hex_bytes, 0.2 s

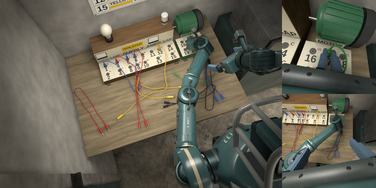R 258 790 413, -24 84 49, 84 -8 54, 110. L 196 1123 721, -22 67 71, 95 0 30, 11. Base. Camera 2051, -7 94 33, 100 8 0

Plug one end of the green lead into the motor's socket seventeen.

8008008008008008000007EE8007EA7E8866800FFF800800800
